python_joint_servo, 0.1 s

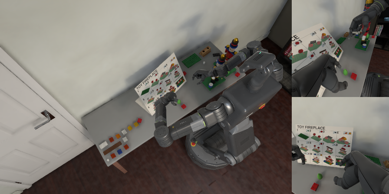R joints 61 34 -93 126 16 -63 114, 356 42 219, -2 57 -82, 100 4 0, 23, tips 15 20 124, 15 73 125, 6 44 74, -10 40 66, -21 39 60. L joints 46 79 -76 110 117 -35 -26, 326 255 174, -29 -37 -88, -78 62 -1, 31, tips 15 -15 125, 15 -78 126, 6 -44 74, -10 -40 66, -21 -40 59. Torso joints 386. Base. Camera -224 739 1684, 42 -18 -89, -54 -83 -8
right.servo_j([1.056, 0.589, -1.621, 2.204, 0.275, -1.107, 1.991])
right.gripper.move(0.023)
right.move_thumb(0.015, 0.020, 0.124)
right.move_index(0.015, 0.073, 0.125)
right.move_middle(0.006, 0.044, 0.074)
right.move_ring(-0.010, 0.040, 0.066)
right.move_little(-0.021, 0.039, 0.060)
left.servo_j([0.797, 1.372, -1.328, 1.923, 2.034, -0.609, -0.447])
left.gripper.move(0.031)
left.move_thumb(0.015, -0.015, 0.125)
left.move_index(0.015, -0.078, 0.126)
left.move_middle(0.006, -0.044, 0.074)
left.move_ring(-0.010, -0.040, 0.066)
left.move_little(-0.021, -0.040, 0.059)
torso.move(0.386)
base.move(0.000, 0.000, 0.000)

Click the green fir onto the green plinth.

right.servo_j([0.893, 0.499, -1.638, 2.073, 0.055, -1.048, 2.096])
right.move_middle(0.006, 0.044, 0.075)
left.servo_j([0.774, 1.425, -1.281, 1.797, 2.242, -0.777, -0.723])
left.gripper.move(0.030)
left.move_index(0.015, -0.078, 0.125)
